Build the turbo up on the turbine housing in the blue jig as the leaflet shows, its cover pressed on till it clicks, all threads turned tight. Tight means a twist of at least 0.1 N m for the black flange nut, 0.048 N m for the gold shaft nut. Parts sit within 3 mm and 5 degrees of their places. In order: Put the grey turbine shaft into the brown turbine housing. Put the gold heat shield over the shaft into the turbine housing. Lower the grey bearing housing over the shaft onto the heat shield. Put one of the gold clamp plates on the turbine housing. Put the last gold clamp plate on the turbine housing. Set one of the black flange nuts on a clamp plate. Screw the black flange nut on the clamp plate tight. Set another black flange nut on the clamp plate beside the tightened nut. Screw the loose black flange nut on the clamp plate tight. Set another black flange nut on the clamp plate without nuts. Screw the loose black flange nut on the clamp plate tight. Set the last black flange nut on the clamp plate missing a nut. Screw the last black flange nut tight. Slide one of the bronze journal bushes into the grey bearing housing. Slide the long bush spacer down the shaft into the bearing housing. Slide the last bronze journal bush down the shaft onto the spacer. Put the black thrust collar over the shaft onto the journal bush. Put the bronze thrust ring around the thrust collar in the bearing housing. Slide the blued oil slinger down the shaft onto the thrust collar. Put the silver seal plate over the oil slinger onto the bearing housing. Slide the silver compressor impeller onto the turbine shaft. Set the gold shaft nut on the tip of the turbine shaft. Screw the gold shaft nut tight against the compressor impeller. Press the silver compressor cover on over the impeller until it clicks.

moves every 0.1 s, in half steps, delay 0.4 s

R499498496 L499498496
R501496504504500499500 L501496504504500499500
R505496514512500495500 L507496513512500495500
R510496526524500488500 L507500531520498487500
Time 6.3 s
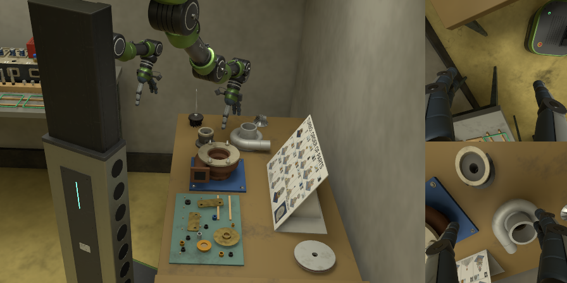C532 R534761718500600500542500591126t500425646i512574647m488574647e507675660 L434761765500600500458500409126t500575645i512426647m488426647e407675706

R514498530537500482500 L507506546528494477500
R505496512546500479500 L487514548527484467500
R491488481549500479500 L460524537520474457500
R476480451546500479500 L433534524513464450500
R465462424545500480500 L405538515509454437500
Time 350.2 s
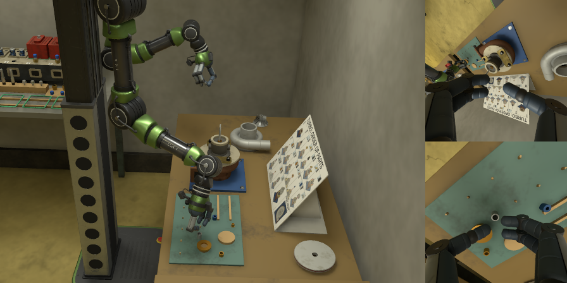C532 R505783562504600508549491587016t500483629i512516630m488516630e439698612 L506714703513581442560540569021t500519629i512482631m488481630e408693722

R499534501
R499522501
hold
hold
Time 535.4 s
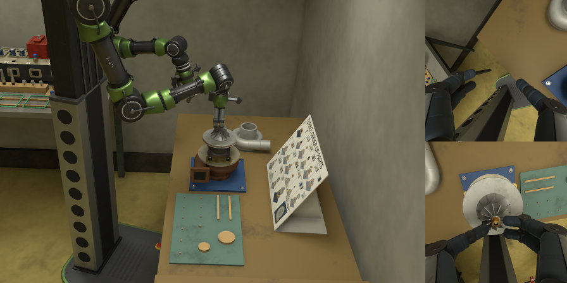C532 R520736660500600491496491400021t500480630i512519631m488518631e439694619 L481731718492590543560539430070t500544646i512457646m488457646e392681733

R500500497500440500500
R500498497500452500500
R499500499500468500500
R499498499500482500500
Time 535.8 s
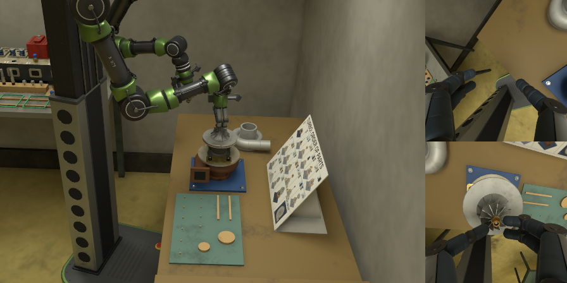C532 R520736660503600491529491405021t500480630i512519631m488518631e443693620 L481731718492590543560539430070t500544646i512457646m488457646e392681733

hold
hold
hold
Rt500505500i500496500m500496500
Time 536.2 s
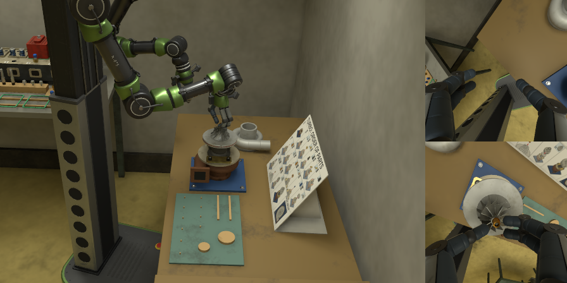C532 R520736660505600493556491418021t500480630i512519631m488518631e447692621 L481731718492590543560539430070t500544646i512457646m488457646e392681733

Ri500495500m500495500
Rt500505500i500495500m500495500
Rt500505500i500495500m500495500
Rt500505500i500495500m500495500
Rt500505500i500495500m500495500
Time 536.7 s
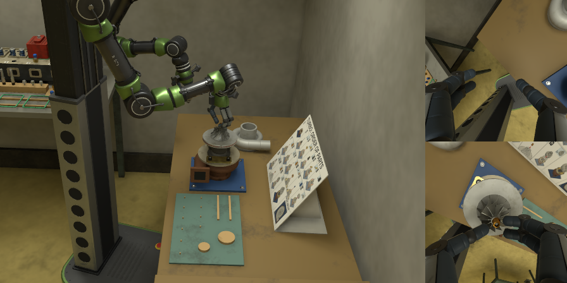C532 R521736660506600493559491420019t500481630i512518631m488518631e447691621 L481731718492590543560539430070t500544646i512457646m488457646e392681733

Rt500505500i500495500m500495500
Rt500500499i500500499m500495500
Rt500502499i500498499m500500499
Rt500504497i500496497m500499498
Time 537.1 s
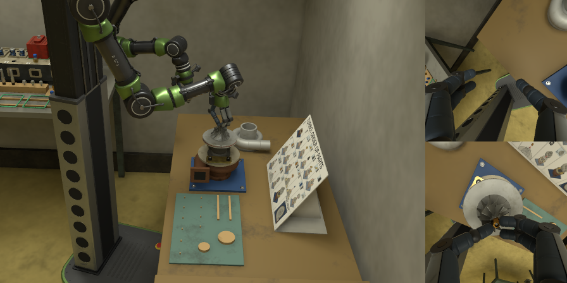C532 R521736660506600493559491420007t500488630i512512631m488511631e447691621 L481731718492590543560539430070t500544646i512457646m488457646e392681733

Rt500506496i500495497m500499498
Ri500494497m500498498
Rt500505497m500498499
hold
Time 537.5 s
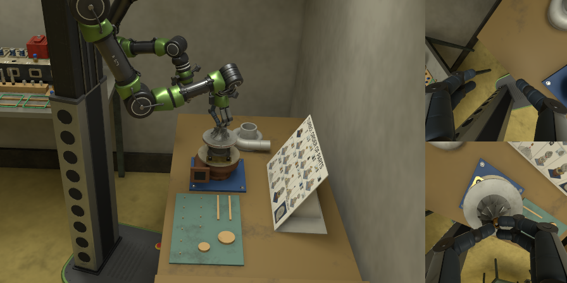C532 R520736660506600493559491420002t500490630i512511631m488507630e447691621 L481731718492590543560539430070t500544646i512457646m488457646e392681733

Rt500503499
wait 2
R496504498t500506497i500491495m500498499
R496508498t500509495i500488493m500495498
R496510498500504500500
R496510498500508500500i500487492m500496498
R494510497501518501500
R496510498500526503500
R496510498500532503500
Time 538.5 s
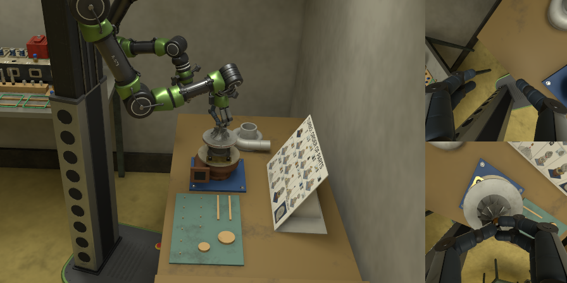C532 R520736660506600493559491420000t500493628i512511631m488503628e447691621 L481731718492590543560539430070t500544646i512457646m488457646e392681733

R496508498499530501500
R494508497500522500500
hold
Rt500507498
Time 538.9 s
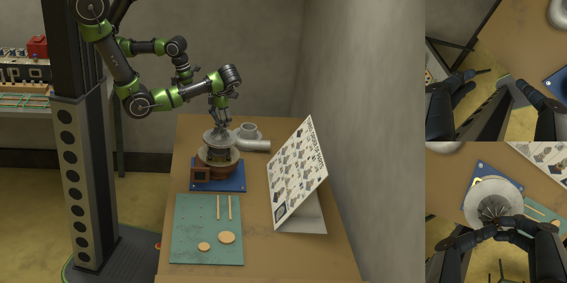C532 R520736660505600493552491415000t500493627i512512631m488502627e446692620 L480731718492590543560539430070t500544646i512457646m488457646e392681733

hold
hold
Ri500486492
R495506494
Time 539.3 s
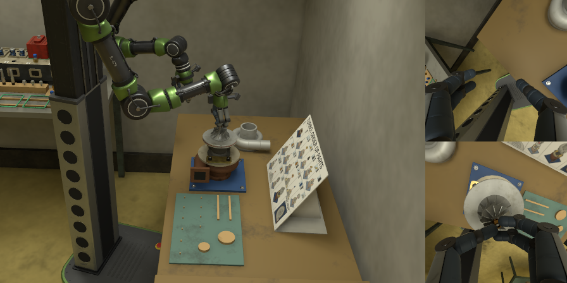C532 R520736660505600492540491409000t500494627i512512631m488502627e444693620 L481731718492590543560539430070t500544646i512457646m488457646e392681733

hold
Rt500506498i500485491
hold
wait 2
R496506496499510501500
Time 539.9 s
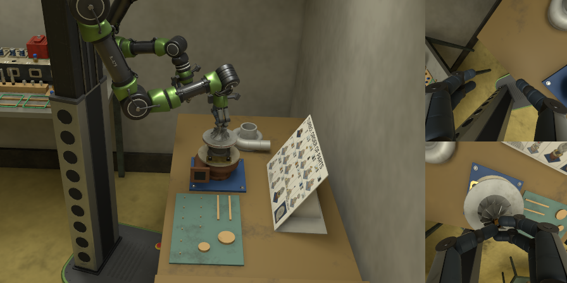C532 R520736660505600492539491409000t500494627i512512631m488502627e444693620 L481731718492590543560539430070t500544646i512457646m488457646e392681733

R496508496499518501500
R494508497499518501500i500485490
hold
hold
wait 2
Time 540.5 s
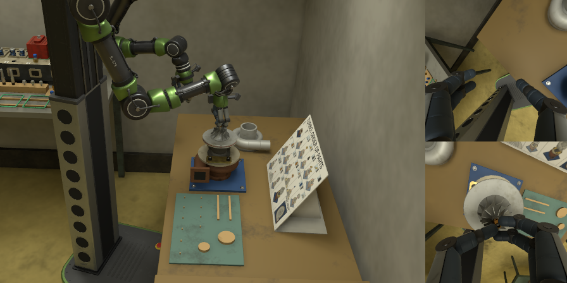C532 R520736660504600492535491407000t500494627i512512631m488502627e444693620 L481731718492590543560539430070t500544646i512457646m488457646e392681733

R499500499500500500500t500505499
hold
Ri500484489
hold
Rt500503500i500487490m500499499
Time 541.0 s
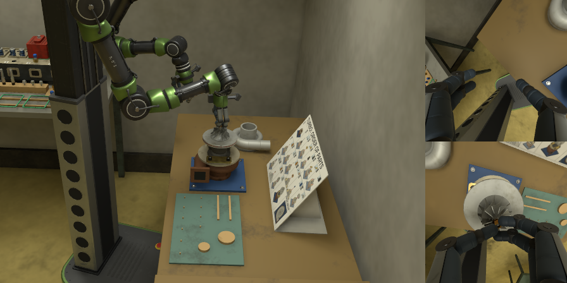C532 R520736660504600491531491405000t500494627i512512631m488502627e443693620 L481731718492590543560539430070t500544646i512457646m488457646e392681733

R494504497
R499500499500500500500
Rt500501501i500491494m500501501
R497500497t500502499i500499502
R497500497i500502504m500501502
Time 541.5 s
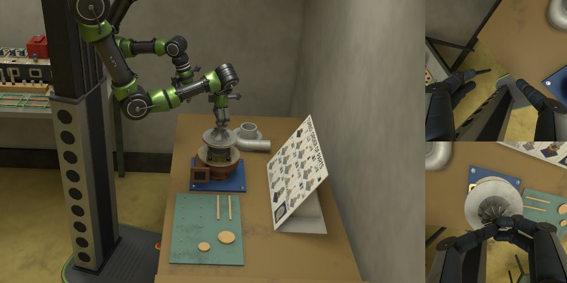C532 R521735660504600492531491405000t500494628i512509630m488502627e444693620 L481731718492590543560539430070t500544646i512457646m488457646e392681733

R499500499t500502499
R499500499
Ri500501501
Rm500499500
R497502497
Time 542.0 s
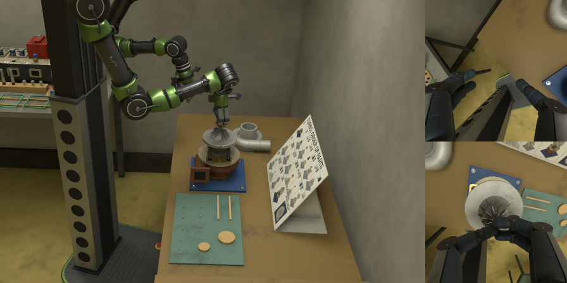C532 R521735661504600492531491405000t500495628i512504628m488504629e444693620 L481731718492590543560539430070t500544646i512457646m488457646e392681733

R493508496t500497500i500505502m500504501
R490512493500502503500t500490501i500511502m500511501
Rt500486501i500515503m500515501
Rt500487501i500516504
R496508496t500493501i500515506
Ri500514506
Ri500514507
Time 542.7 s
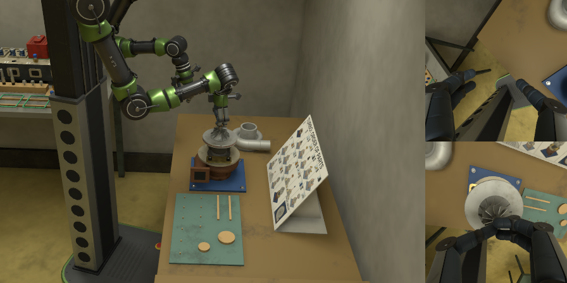C532 R520735660504600492531491405000t500492628i512505627m488507630e443693620 L481731718492590543560539430070t500544646i512457646m488457646e392681733

Ri500514508
Ri500508505
R499498499i500497499
Ri500493498
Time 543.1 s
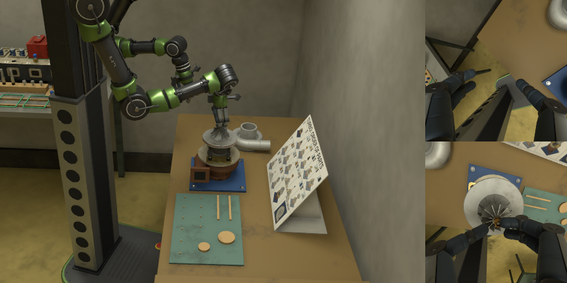C532 R520736660503600492531491405020t500480630i512514626m488519630e443693620 L480731718492590543560539430070t500544646i512457646m488457646e392681733

R497494500i500494498
hold
hold
R499496499
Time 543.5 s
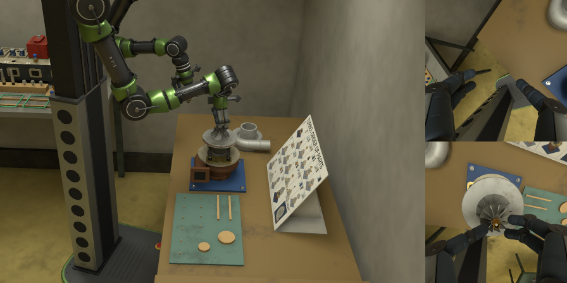C532 R520737660503600491531491405026t500480630i512526633m488519631e443693619 L481731718492590543560539430070t500544646i512457646m488457646e392681733

hold
hold
hold
hold
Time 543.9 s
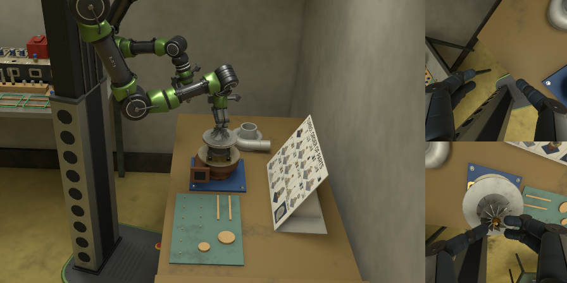C532 R520736660503600492531491405023t500480630i512520631m488519631e443693620 L481731718492590543560539430070t500544646i512457646m488457646e392681733

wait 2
R497492500 L513492496499498499500t500505500i500495500m500495500
R496482498 L533484494497496497500t500512500i500488500m500488500
R496466493 L567470490496490496500i500488500
R493458484499502499500 L594458484493486496500i500492500
R486470458494508497500 L618448480492482494500
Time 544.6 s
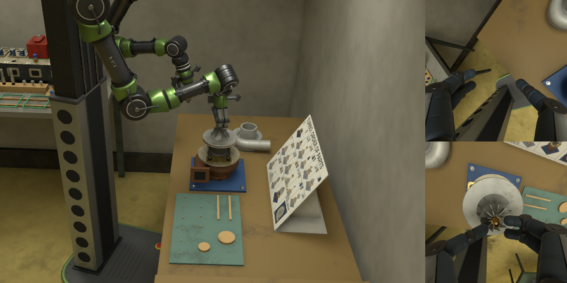C532 R520736660503600492531491405023t500480630i512520631m488519631e443693620 L481731718492590543560539430070t500544646i512457646m488457646e392681733

R474492431490516495500 L628444479489480494500
R460520401487522495500 L632444481489480494500t500501500
R449534384483526494500 L632446484488480492500
R435540375482528495500 L632454489489480491500
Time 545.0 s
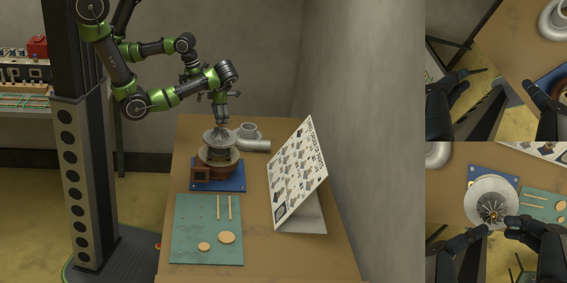C532 R519730658503600491530491405023t500480630i512520631m488519631e443693619 L493726716492591540565535433092t500555646i512446647m488446647e402687727

R428538376480530494500 L635466498489480491500
R419534378480530494500 L639480505490480493500
R415528382479528495500 L642490512490480493500
R408520386477528496500 L642496515489480491500
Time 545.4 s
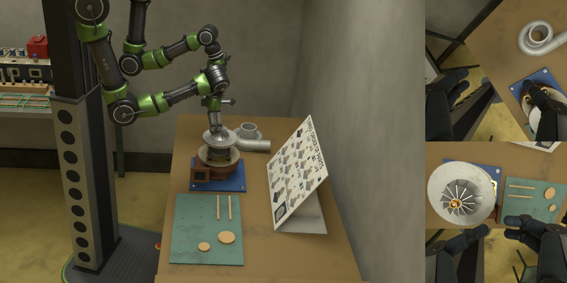C532 R513734641505598483517483403023t500480630i512520631m488519631e434696614 L516717713491594532574528439094t500556646i512445647m488446646e428697719

R402512392477528496500 L642500518489480491500
R395504396476528495500 L638506519489480491500
R389496401475526496500 L628514520489478491500
R385488405476526498500 L594542522488478490500
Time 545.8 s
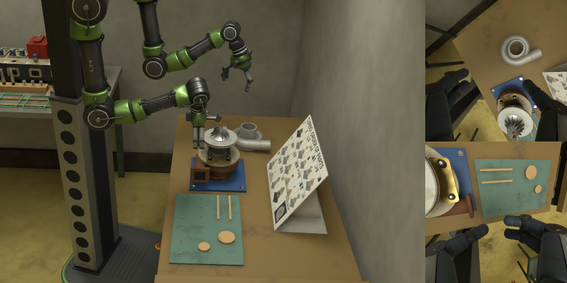C532 R499739620504596471499471404023t500480630i512520631m488519631e415698610 L540714713491596525582522447094t500556646i512445647m488446646e453698715

R380482412475526499500 L556572525488478490500
R378474419475526499500 L509604527488478490500
R375466428473526500500 L476622527488478490500
R378458436474524502500 L454634527489478491500
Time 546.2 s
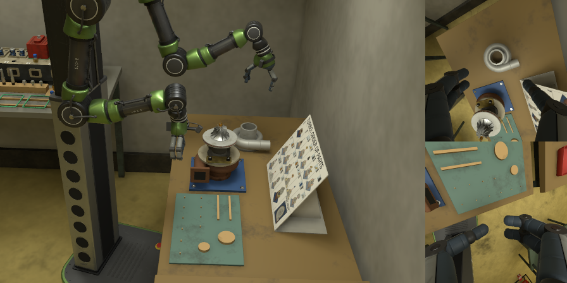C532 R481740602500591458483459410023t500480630i512520631m488519631e395696609 L564715716492598518589515457094t500556646i512445647m488446646e473694715

R385456443477522502500 L445636526489480491500
R408460457481518504500 L447632525489480491500
R436470472486512502500 L451624524490482493500
R467484485 L461600517492486494500
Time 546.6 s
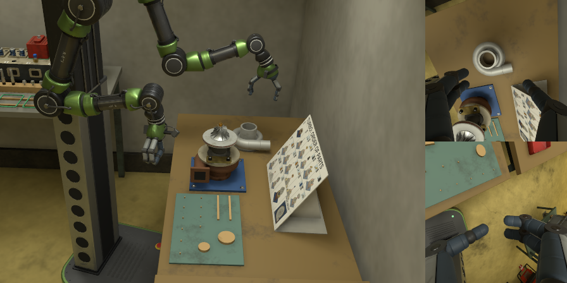C532 R460735588493584446470447421023t500480630i512520631m488519631e376689614 L567732721495599509595508469094t500556646i512445647m488446646e471694717

L471570513496490496500
L484538507497494497500
R497500500
hold
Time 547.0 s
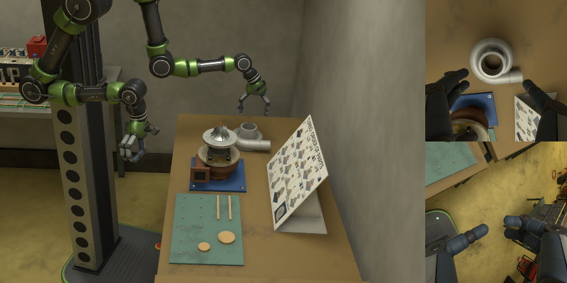C532 R445729581486578439463439430023t500480630i512520631m488519631e363682621 L559755725498600502598502480094t500556646i512445647m488445646e458697717

hold
hold
L497508500
L500522500
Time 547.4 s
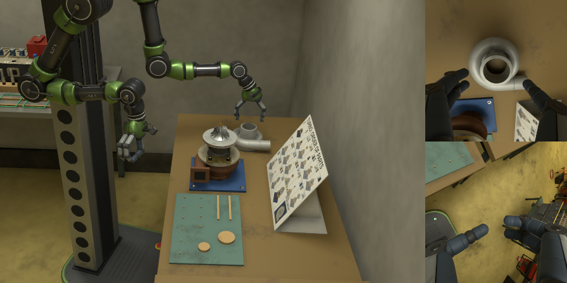C532 R444728580486578438463438431023t500480630i512520631m488519631e362681622 L556762726500600500599500483094t500556646i512445647m488445646e454697717

L500542500
L501556501
L500560500
L500554500500500497500
L497540500
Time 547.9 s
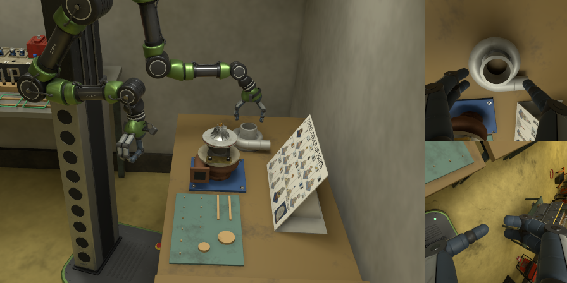C532 R444728580486578438463438431023t500480630i512520631m488519631e362681622 L556763726500600500599500483094t500556646i512445647m488445646e454697717

L497526500
L497512500
hold
hold
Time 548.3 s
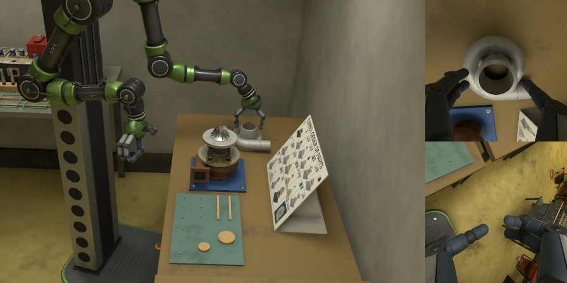C532 R444728580486578438463438431023t500480630i512520631m488519631e362681622 L557773726500600500599500483094t500556646i512445647m488445646e456697718

hold
Lt500496500i500505500m500505500
hold
Lt500496500i500505500m500506500
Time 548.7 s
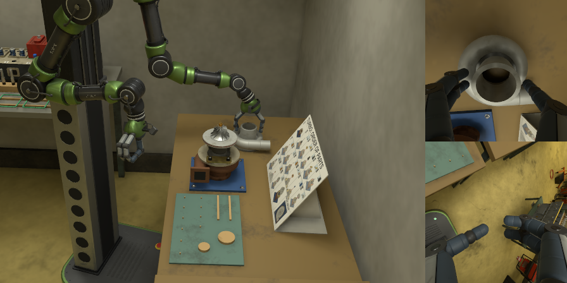C532 R444728580486578438463438431023t500480630i512520631m488519631e362681622 L557777726501600500599499483094t500556646i512445647m488445646e457697718

Lt500496500i500505500m500506500
Lt500496500i500505500m500505500
Lt500496500i500505500m500505500
Lt500496500i500505500m500505500
Lt500496500i500505500m500505500
Lt500496500i500505500m500505500
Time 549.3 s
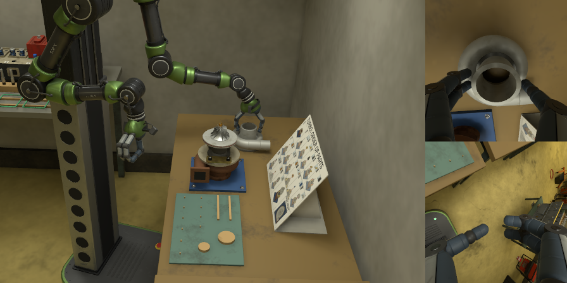C532 R444728580486578438463438431023t500480630i512520631m488519631e362681622 L557777726501600500599499483084t500552646i512451647m488452646e456697718

Lt500496500i500505500m500501500
Lt500493500i500505500m500505500
Lt500476496i500518498m500519498
Lt500461489i500530494m500531494
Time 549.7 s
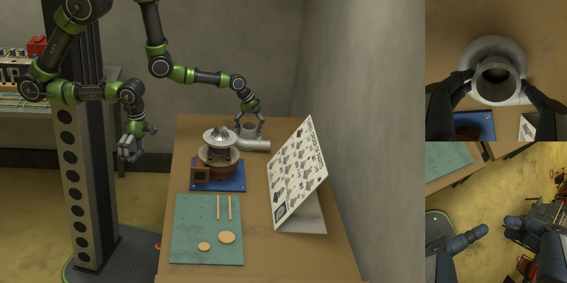C532 R444728580486578438463438431023t500480630i512520631m488519631e362681622 L557777726501600500599499483073t500547646i512456647m488457646e456697718

Lt500456485i500535491m500535491
Lt500456484i500537490m500537490
Lt500457485
L497498500
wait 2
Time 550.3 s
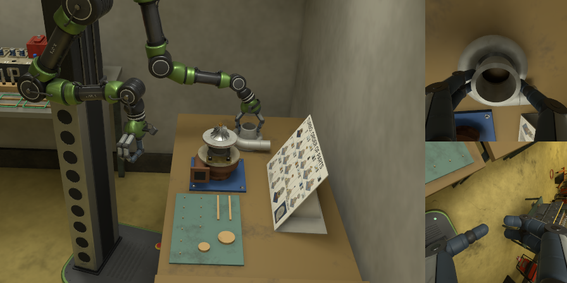C532 R444728580486578438463438431023t500480630i512520631m488519631e362681622 L557777726500600500599500483067t500542645i512459647m488459646e457697718

L497494500
L497486500
L496470498499502499500
L495446494499506499500
L489418480500518500500
L483394464500532500500
L474372448500546500500
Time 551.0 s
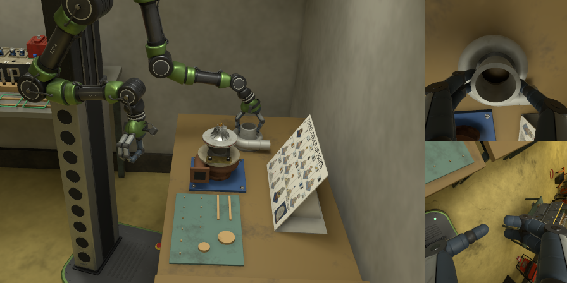C532 R444728580486578438463438431023t500480630i512520631m488519631e362681622 L557777726500600500599500483067t500542645i512459647m488459646e457697718

L467364438500556500500
L464360432500560500500
L460364431499562501500
L463364431499564501500
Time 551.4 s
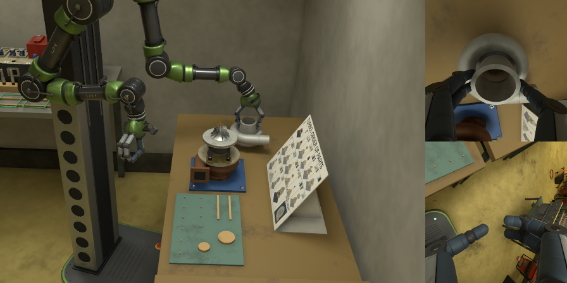C532 R444728580486577438463438431023t500480630i512520631m488519631e362681622 L555766723500600500597500474067t500542645i512459647m488459647e453698717

L462366429499564501500
L462366429499564501500
L460368428499562501500
L456380421499564501500
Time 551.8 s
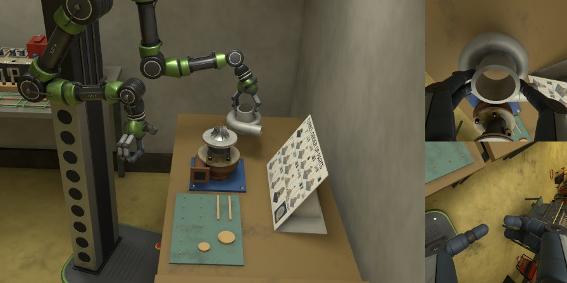C532 R444728580486577438463438431023t500480630i512520631m488519631e362681622 L549743713501600501583500444067t500542645i512459647m488459647e449698716

L452398411499564501500
L443428395499566501500
L436456382500564503500
L431478373500564503500
